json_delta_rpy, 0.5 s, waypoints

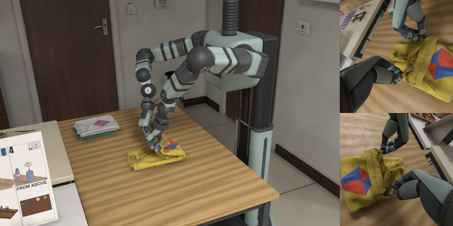R 413 -47 88, -35 1 -94, 82 49 -30, 0, tips 14 30 105, 18 43 106, 7 42 105, -11 39 102. L 426 75 89, -34 0 -94, -82 49 30, 0, tips 12 -39 104, 19 -46 106, 4 -38 103, -11 -38 102. Base. Camera 877 1316 832, -34 -85 -41, -92 39 -3

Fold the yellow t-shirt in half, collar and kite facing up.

{"right": {"position": {"x": 27.7, "y": -1.9, "z": -6.9}, "rotation": {"roll": 0.2, "pitch": 7.4, "yaw": 0.3}, "thumb": {"thumb_x": 4.2, "thumb_y": 38.5, "thumb_z": -22.0}, "index": {"index_x": -3.8, "index_y": -23.4, "index_z": -12.2}, "middle": {"middle_x": -3.1, "middle_y": -10.1, "middle_z": -5.7}, "ring": {"ring_x": 0.0, "ring_y": 0.2, "ring_z": 0.2}}, "left": {"position": {"x": 26.4, "y": -1.7, "z": -6.6}, "rotation": {"roll": -0.2, "pitch": 7.7, "yaw": 0.7}, "thumb": {"thumb_x": 5.9, "thumb_y": -33.6, "thumb_z": -21.8}, "index": {"index_x": -2.9, "index_y": 22.6, "index_z": -11.5}, "middle": {"middle_x": -0.3, "middle_y": 5.7, "middle_z": -3.1}, "ring": {"ring_x": 0.0, "ring_y": -0.3, "ring_z": 0.3}}, "base": {"forward": -0.3, "left": 0.0, "turn_left": 0.0}}
